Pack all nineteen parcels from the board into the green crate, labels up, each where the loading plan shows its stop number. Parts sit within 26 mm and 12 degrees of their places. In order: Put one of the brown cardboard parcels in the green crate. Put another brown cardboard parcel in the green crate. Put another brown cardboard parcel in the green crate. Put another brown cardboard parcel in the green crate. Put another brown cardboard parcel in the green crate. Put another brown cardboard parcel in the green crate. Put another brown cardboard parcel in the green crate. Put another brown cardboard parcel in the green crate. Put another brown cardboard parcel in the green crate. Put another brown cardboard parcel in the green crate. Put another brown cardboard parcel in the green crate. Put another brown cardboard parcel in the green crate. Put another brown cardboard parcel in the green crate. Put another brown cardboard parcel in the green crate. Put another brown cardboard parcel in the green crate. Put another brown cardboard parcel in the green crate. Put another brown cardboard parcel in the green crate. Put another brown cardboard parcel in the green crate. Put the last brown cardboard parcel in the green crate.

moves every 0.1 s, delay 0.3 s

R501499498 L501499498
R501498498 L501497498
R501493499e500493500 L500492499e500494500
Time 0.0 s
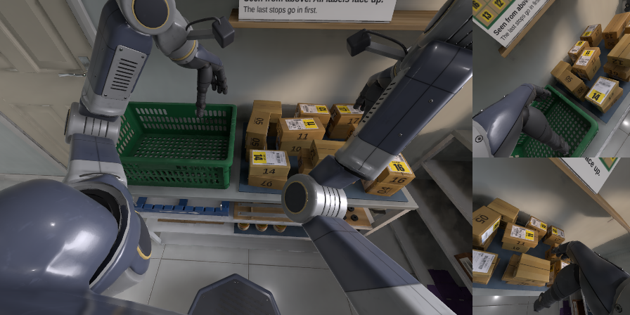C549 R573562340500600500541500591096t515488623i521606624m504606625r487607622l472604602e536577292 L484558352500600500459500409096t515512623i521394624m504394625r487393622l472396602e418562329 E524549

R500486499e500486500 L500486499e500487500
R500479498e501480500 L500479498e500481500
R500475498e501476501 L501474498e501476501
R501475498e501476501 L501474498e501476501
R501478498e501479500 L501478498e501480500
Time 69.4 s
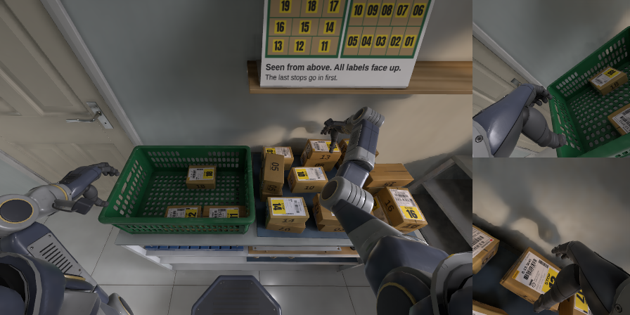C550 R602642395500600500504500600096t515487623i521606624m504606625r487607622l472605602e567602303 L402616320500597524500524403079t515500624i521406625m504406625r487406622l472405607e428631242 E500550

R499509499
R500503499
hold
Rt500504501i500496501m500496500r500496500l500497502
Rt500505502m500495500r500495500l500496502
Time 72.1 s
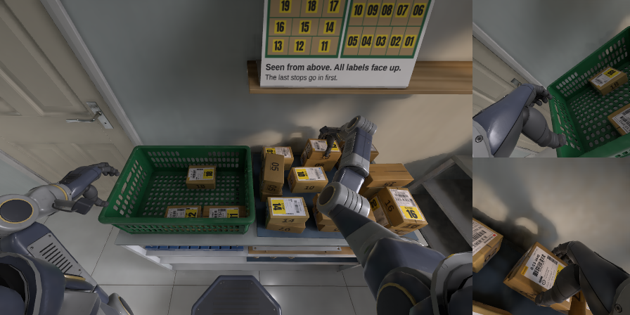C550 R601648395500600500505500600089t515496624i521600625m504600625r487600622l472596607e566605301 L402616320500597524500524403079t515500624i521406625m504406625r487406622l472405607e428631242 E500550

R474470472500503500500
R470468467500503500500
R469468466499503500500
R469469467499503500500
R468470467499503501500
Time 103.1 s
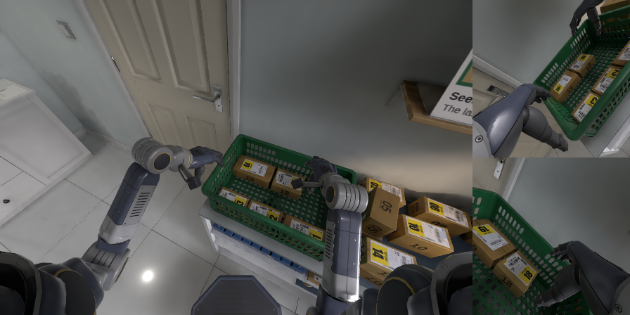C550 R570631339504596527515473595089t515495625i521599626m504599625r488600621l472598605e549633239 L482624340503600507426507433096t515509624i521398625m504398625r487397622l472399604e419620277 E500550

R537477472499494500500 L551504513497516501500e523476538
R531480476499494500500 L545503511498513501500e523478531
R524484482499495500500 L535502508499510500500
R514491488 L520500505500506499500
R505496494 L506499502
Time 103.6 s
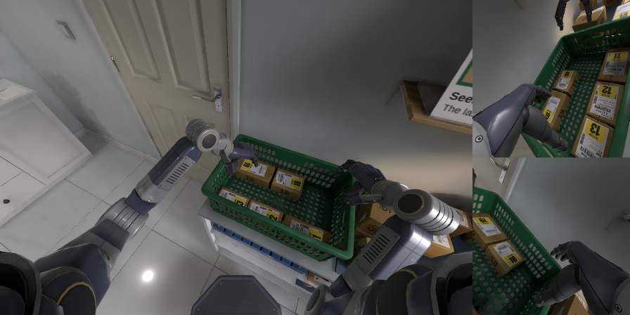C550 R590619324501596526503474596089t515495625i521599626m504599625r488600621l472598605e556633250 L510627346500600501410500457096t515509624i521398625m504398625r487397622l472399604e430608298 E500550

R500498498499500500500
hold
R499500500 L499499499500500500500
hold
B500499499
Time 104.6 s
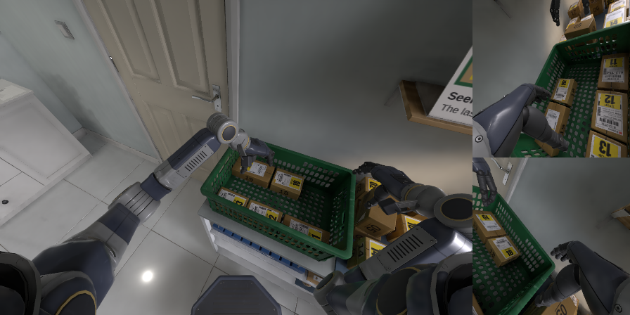C550 R596616320501597525499475597089t515495625i521599626m504599625r488600621l472598605e564632252 L518627348500600500407500464096t515509624i521398625m504398625r487397622l472399604e437606301 E500550

B485445441
B483442438
B483442436
B483444438
B485448442
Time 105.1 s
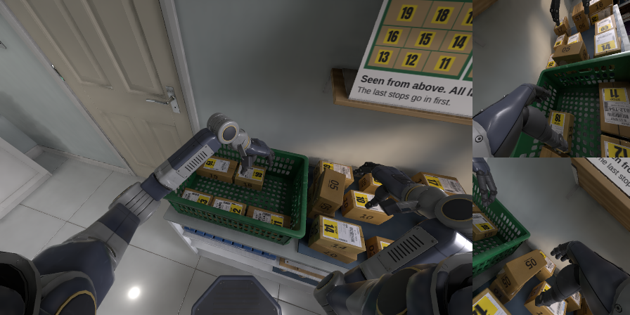C550 R595616320500597525500475597089t515495625i521599626m504599625r488600621l472598605e564632251 L517627348500600500407500464096t515509624i521398625m504398625r487397622l472399604e438605301 E500550

B487453449
B490462458
B493472469
B496483481
B499492492
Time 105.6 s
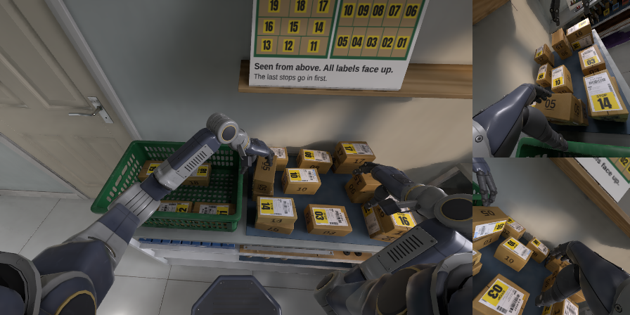C550 R595616320500597525500475597089t515495625i521599626m504599625r488600621l472598605e561632252 L516627348499600500407499464096t515509624i521398625m504398625r487397622l472399604e435606301 E500550

B501492492
B504483482
B506471470
B507460459
B508451451
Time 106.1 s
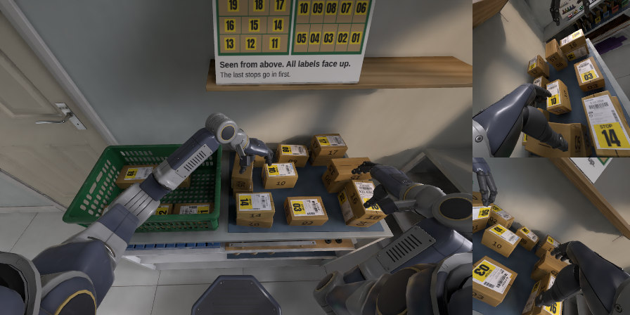C550 R595616321501597525499475597089t515495625i521599626m504599625r488600621l472598605e563632254 L517627349500600500407500464096t515509624i521398625m504398625r487397622l472399604e437606302 E500550

B509445444
B510442441
B510441439
B509442440
B508446444
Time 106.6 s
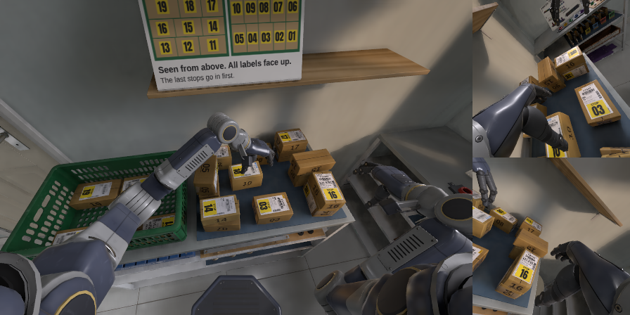C550 R595616320500597525500475597089t515495625i521599626m504599625r488600621l472598605e564632253 L517627348500600500407500464096t515509624i521398625m504398625r487397622l472399604e438605303 E500550

B508451450
B507459458
B506469468
B504480479
B502491491
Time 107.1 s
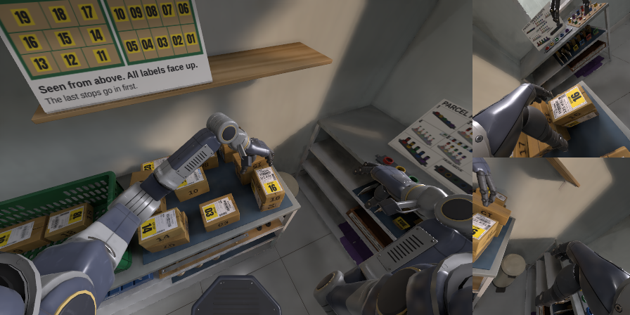C550 R595616320500597525500475597089t515495625i521599626m504599625r488600621l472598605e561632253 L517627348499600500407499464096t515509624i521398625m504398625r487397622l472399604e435605302 E500550

hold
hold
R499499499
hold
hold
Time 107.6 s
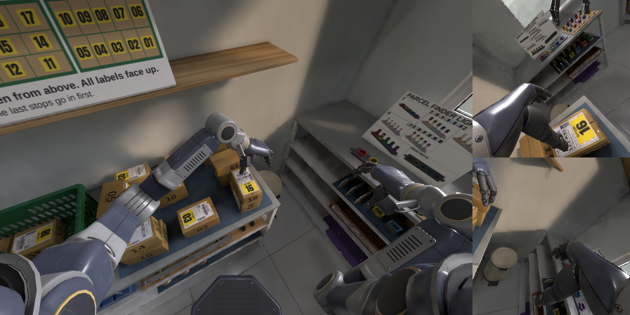C550 R594616320500597525499475597089t515495625i521599626m504599625r488600621l472598605e559632253 L516627348500600500407500464096t515509624i521398625m504398625r487397622l472399604e432606301 E500550

hold
hold
hold
hold
L495507499
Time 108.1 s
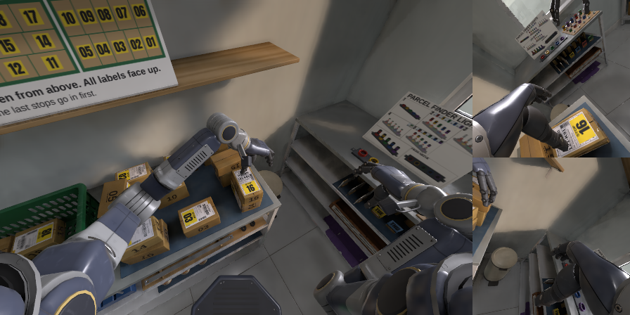C550 R595616320500597525500475597089t515495625i521599626m504599625r488600621l472598605e560632254 L517627348500600500407500464096t515509624i521398625m504398625r487397622l472399604e433605301 E500550

L491516500500499500500
L487524500
L484528500500499500500
L485526500
L489520499500499500500
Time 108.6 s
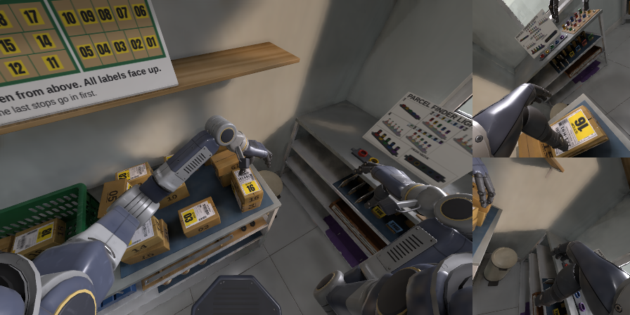C550 R595616320500597525500475597089t515495625i521599626m504599625r488600621l472598605e560632254 L515632349500600500407500463096t515509624i521398625m504398625r487397622l472399604e431609297 E500550

L494510499
L497503499
hold
hold
hold
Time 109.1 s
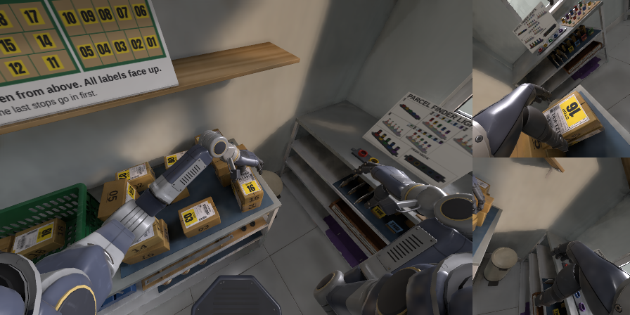C550 R595616320500597525500475597089t515495625i521599626m504599625r488600621l472598605e560632254 L509642349500600500407500462096t515509624i521398625m504398625r487397622l472399604e429613292 E500550

hold
hold
L500498499
hold
L499499499
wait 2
L500508499
L501517499
L500521499
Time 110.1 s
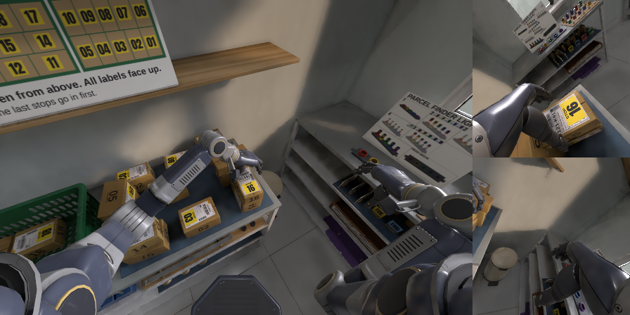C550 R595616320500597525500475597089t515495625i521599626m504599625r488600621l472598605e560632254 L509642349500600500408500462096t515509624i521398625m504398625r487397622l472399604e429613292 E500550

L499518499
L499511499501499499500
hold
L500499499500500500500
Lt500496500i500505500m500504500r500504500l500498499
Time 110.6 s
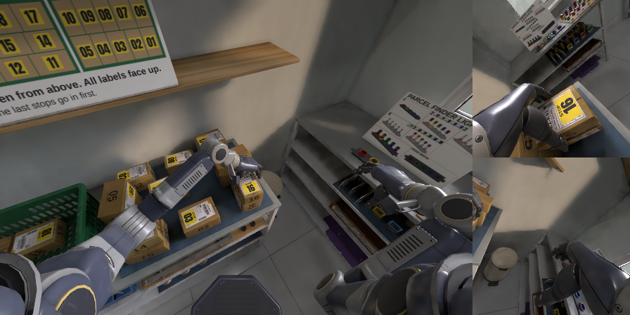C550 R595616320500597525500475597089t515495625i521599626m504599625r488600621l472598605e560632254 L509651349500600500408500462096t515509624i521398625m504398625r487397622l472399604e430616289 E500550

Lt500495500m500505500l500499500
L499500499t500495500i500505500m500505500r500504500
Lt500495500i500504500m500505500r500504500
Lt499500500i500505500m500505500r500504500l500504502
Lt500501500i500505500m500505500r500504500l500504502
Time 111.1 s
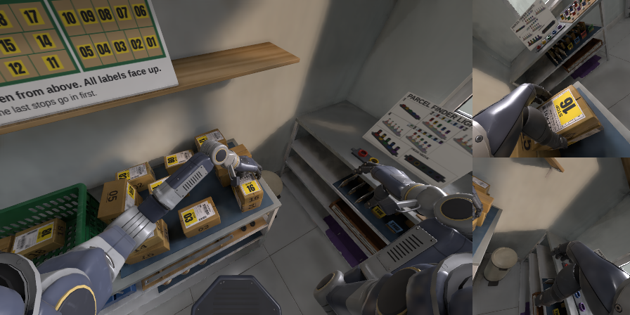C550 R595616320500597525500475597089t515495625i521599626m504599625r488600621l472598605e560632254 L509651349500600500408500462086t515504624i521403625m504403625r487401622l472397603e430616289 E500550

Lt500493501i500502500m500501500r500506500l500508504
Lt501480501i500505501m500501500l500506503
Lt501470500i500510501m500504500r500503500
Lt501470500i500513501m500506500r500504500
Li500515501m500508500
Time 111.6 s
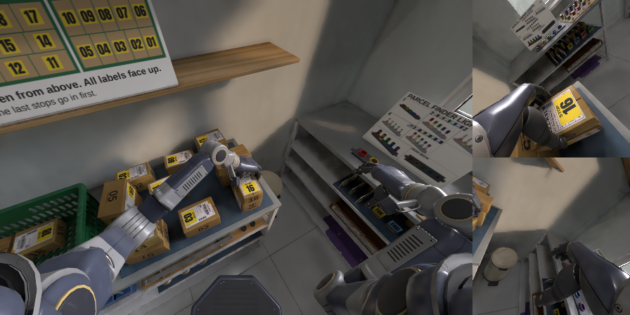C550 R595616320500597525500475597089t515495625i521599626m504599625r488600621l472598605e560632254 L509651349500600500408500462082t515503624i521407625m504406625r487406622l473407608e430616289 E500550

Lt500472499m500509500l499500500
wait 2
L500487499
L500473499e496490510
L498458499e495486515
L493450498500499500500e494484516
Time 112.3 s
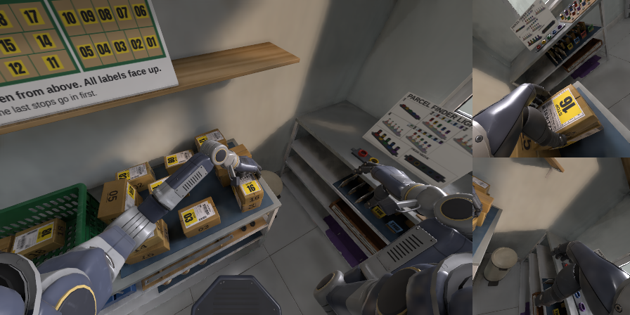C550 R595616320500597525500475597089t515495625i521599626m504599625r488600621l472598605e560632254 L509649349500600500408500462079t516500625i521406626m504405625r487405621l472412609e430616289 E500550

L482452496500495500500
L468460494500492500500t498472499r501506501
L455474493500489500500
L448486492500487500500
L445494491500486500500r501505500
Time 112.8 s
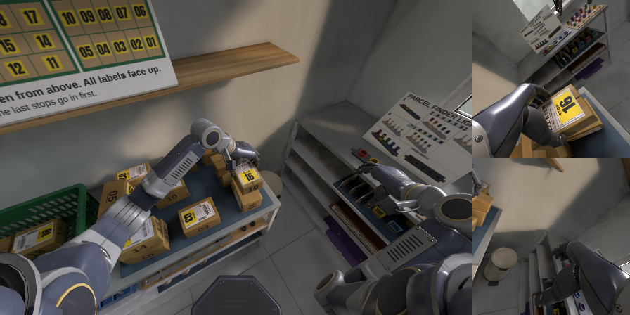C550 R595616320500597525500475597089t515495625i521599626m504599625r488600621l472598605e560632253 L502626348500600500410500456079t516500625i521406626m504405625r487405621l472411609e424610294 E500550

L444496491500486500500e479511470
L445497491499486500500
L445498491499486500500
L445499491499487501500
L445498491499487501500
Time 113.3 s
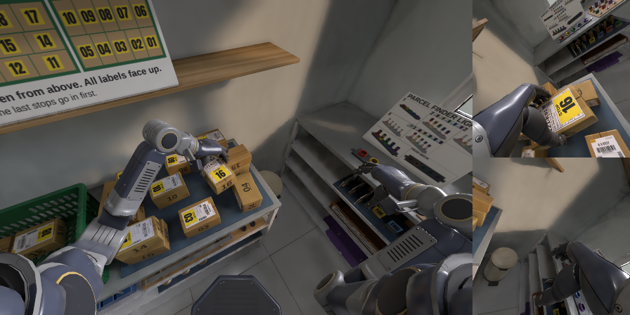C550 R595616320500597525500475597089t515495625i521599626m504599625r488600621l472598605e560632254 L473622344501600501425501434079t515500625i521406626m504405625r488405622l472411609e414616279 E500550

L445498491500486500500
L445498491500486500500e493505476
L446498491500486501500e492502480
L446497491499486501500e493501483
L446497491499487500500e494500485
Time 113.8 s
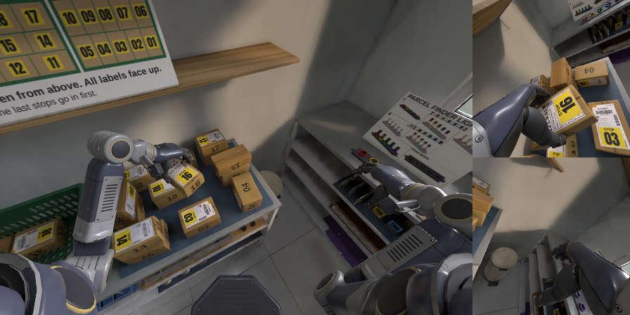C550 R595616321500597525500475597089t515495625i521599626m504599625r488600621l472598605e560632254 L444621339501600501444501417079t515500625i521406626m504405625r488405622l472411609e410621263 E500550

L446497491500487500500e494499486
L446498491500486501500e493499488
L446497491500486501500e492497490
L446497491500486500500e490495492
L446497491500486500500
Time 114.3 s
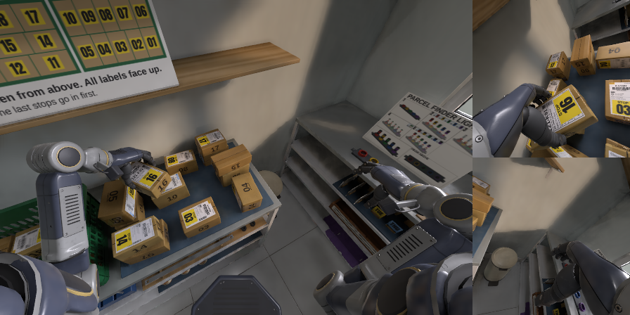C550 R595616321500597525500475597089t515495625i521599626m504599625r488600621l472598605e560632254 L414620335500600500468501405079t515500625i521406626m504405625r488405622l472411609e407621255 E500550

L447497491500486500500
L449497492500487501500
L457497493500489501500
L468497494500492500500
L483498496500496500500
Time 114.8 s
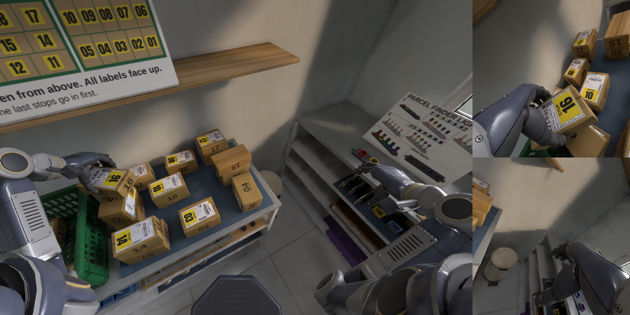C550 R595616321500597525500475597089t515495625i521599626m504599625r488600621l472598605e561632254 L382619330500600500495500400079t515500625i521406626m504405625r488405621l472411609e402618251 E500550

Lt500473499r500506501
hold
L502499499500500501500
hold
Lm501509499r500505500 B500500501
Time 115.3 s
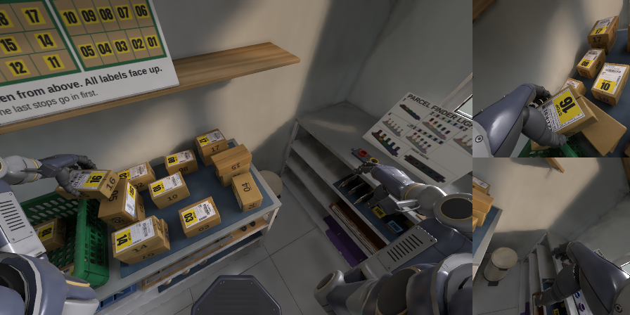C550 R595616321500597525500475597089t515495625i521599626m504599625r488600621l472598605e561632254 L376619329501600500500500400079t515500624i521406626m504405625r487405622l472411609e400617251 E500550

B500505508
B498513521
B497522536
B496530550
B495536560
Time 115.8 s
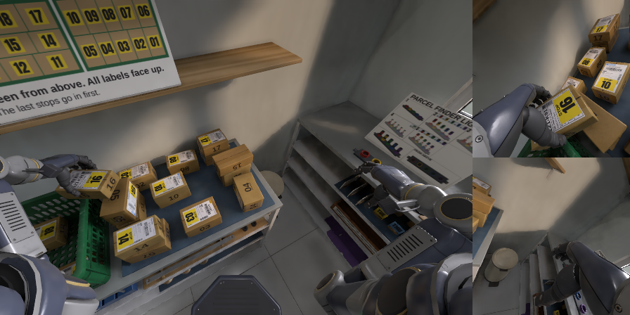C550 R595616321500597525500475597089t515495625i521599626m504599625r488600621l472598605e559632254 L375619329499600500500500400079t515500624i521406626m504405625r487405622l472411609e399617251 E500550

B493540567
B493542570
B493542571
B493539567
B494535560
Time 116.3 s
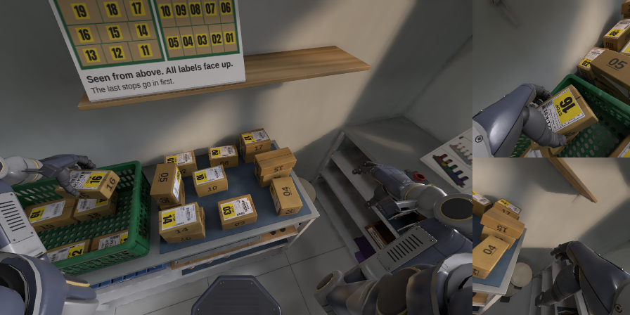C550 R595616320500597525499475597089t515495625i521599626m504599625r488600621l472598605e561632253 L376619329500600500500500400079t515500624i521406626m504406625r487405622l472411609e401617250 E500550

B496529550
B497522537
B498513522
hold
Lt501472499i499515500m500508500
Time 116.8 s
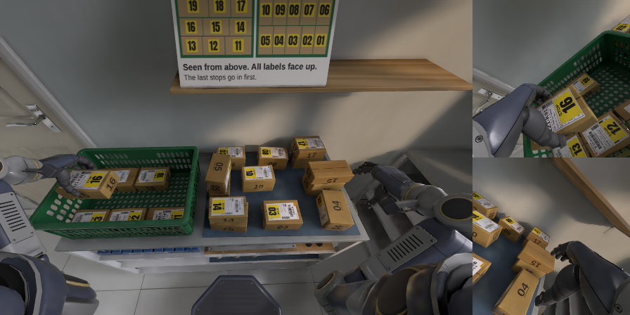C550 R596616321501597525499475597089t515495625i521599626m504599625r488600621l472598605e562632254 L377620329500600500500500400079t515500624i521406626m504406625r487405622l472411609e402617251 E500550

hold
hold
hold
hold
hold
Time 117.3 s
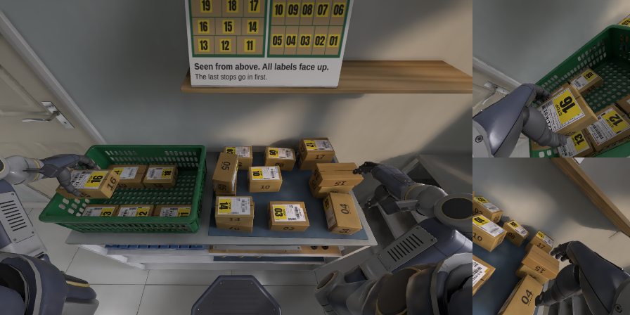C550 R595616321500597525500475597089t515495625i521599626m504599625r488600621l472598605e560632254 L376619329500600500500500400079t516500624i521406625m504405625r487405622l472411609e400617251 E500550

hold
hold
L498507503
L493517507
L488528512
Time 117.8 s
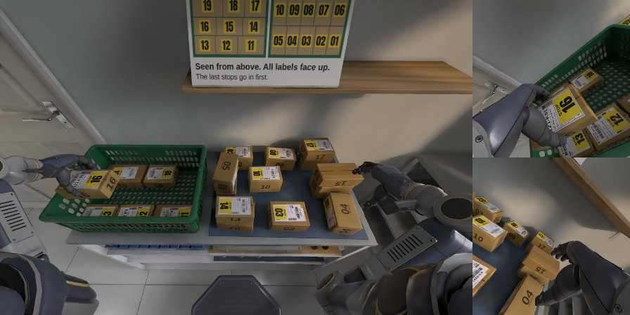C550 R595616321500597525500475597089t515495625i521599626m504599625r488600621l472598605e560632254 L376619329500600500500500400079t516500624i521406625m504405625r487405622l472411609e400617251 E500550

L485534516
L484538518
L484538518
L484538517t499473499r501505500
L485536516
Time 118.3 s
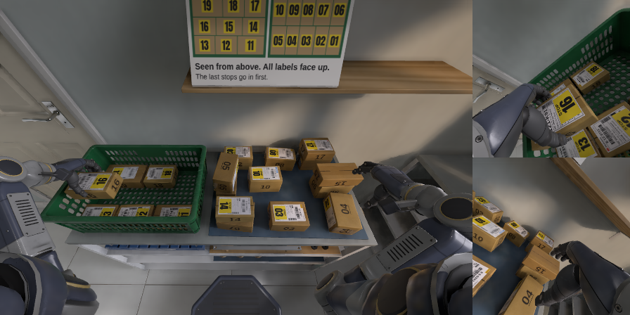C550 R595616321500597525500475597089t515495625i521599626m504599625r488600621l472598605e561632254 L369635337500600500500500400079t516500624i521406625m504405625r487405622l472411609e403618253 E500550

L488529513
L491520510
L495509505
L499502501
L501498499500500501500
